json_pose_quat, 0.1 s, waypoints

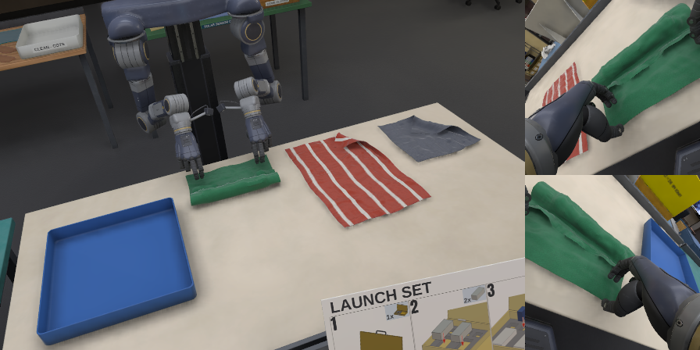R 378 -104 32, 0 0 -100, 100 -4 0, 44, tips 15 18 124, 24 76 125, 6 77 125, -10 40 66, -21 39 59. L 382 111 32, 0 0 -100, -100 4 0, 44, tips 15 -17 124, 23 -76 125, 7 -76 125, -10 -40 66, -21 -39 59. Base. Camera 1630 -188 916, -77 19 -60, 31 94 -10
{"right": {"position": [0.378, -0.104, 0.032], "rotation": [0.002, -0.723, -0.691, 0.001], "gripper": 0.044, "thumb": [0.015, 0.018, 0.124], "index": [0.024, 0.076, 0.125], "middle": [0.006, 0.077, 0.125], "ring": [-0.010, 0.040, 0.066], "little": [-0.021, 0.039, 0.059]}, "left": {"position": [0.382, 0.111, 0.032], "rotation": [0.001, 0.692, -0.722, -0.001], "gripper": 0.044, "thumb": [0.015, -0.017, 0.124], "index": [0.023, -0.076, 0.125], "middle": [0.007, -0.076, 0.125], "ring": [-0.010, -0.040, 0.066], "little": [-0.021, -0.039, 0.059]}, "base": [0.000, 0.000, 0.000]}

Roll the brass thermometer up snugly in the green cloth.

{"right": {"position": [0.379, -0.104, 0.020], "rotation": [0.001, -0.723, -0.691, 0.000]}, "left": {"position": [0.381, 0.112, 0.019], "rotation": [0.002, 0.692, -0.722, 0.001], "ring": [-0.010, -0.041, 0.066]}}
